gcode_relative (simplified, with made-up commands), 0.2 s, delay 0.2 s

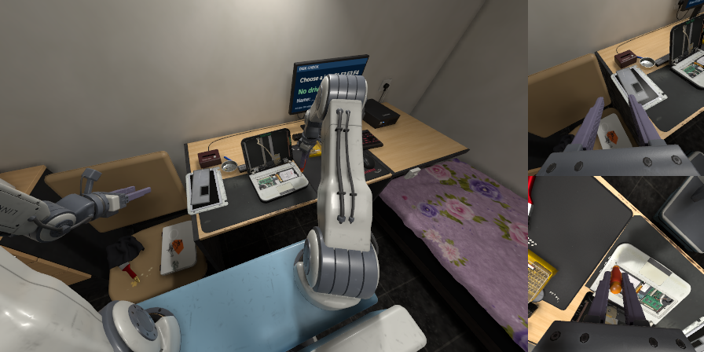R 744 -419 123, 0 0 -100, -52 85 0, 19. L 712 244 253, 71 -33 -62, -42 -91 0, 45. Camera 233 -27 726, 62 -23 -75, -34 -94 0

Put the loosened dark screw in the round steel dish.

T1 G91 G1 X-0.3 Y0.4 Z0.0 A0.0 B0.1 C23.5 S0.0
